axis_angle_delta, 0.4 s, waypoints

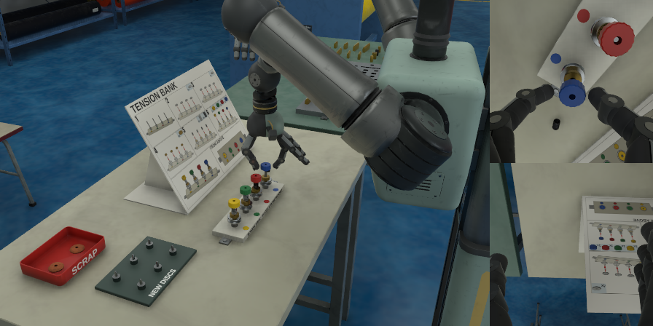R 528 -400 304, 0 0 -100, 0 100 0, 126, tips 0 -75 145, 23 74 147, 0 74 147, -23 74 147. L 404 -114 87, -3 -1 -100, 92 39 -3, 34, tips 0 26 145, 23 -100 132, 0 -25 147, -23 -99 132. Base. Camera 89 1028 701, 27 -84 -46, -95 -30 -1

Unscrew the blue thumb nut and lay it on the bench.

right position: 0.0 0.0 0.0; rotation: -0.63 -0.77 0.10 0.1
left position: 0.0 0.0 0.0; rotation: 0.00 0.00 -1.00 52.3; gripper: 3.3; thumb: 0.0 -0.1 0.0; index: 0.0 -0.3 -0.3; middle: 0.0 0.0 0.0; ring: 0.0 -0.3 -0.2
base: 0.0 0.0 0.0
